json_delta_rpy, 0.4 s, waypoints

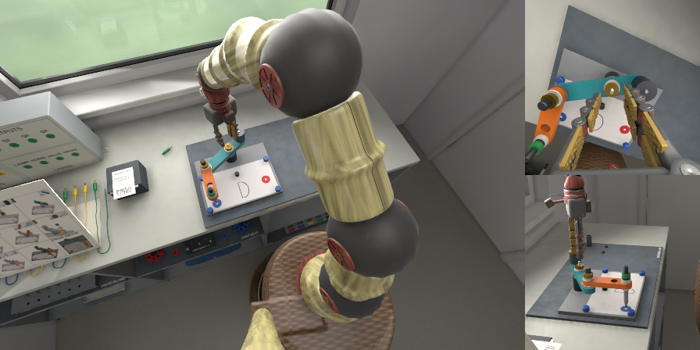R 547 262 162, -1 0 -100, 62 -79 -1, 39. Camera 40 188 875, 44 -5 -90, -10 -99 0

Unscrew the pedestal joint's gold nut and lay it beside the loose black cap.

{"arm": {"position": {"x": -0.3, "y": 1.1, "z": -41.6}, "rotation": {"roll": -0.1, "pitch": 0.0, "yaw": 0.0}, "grip": 0.14}}
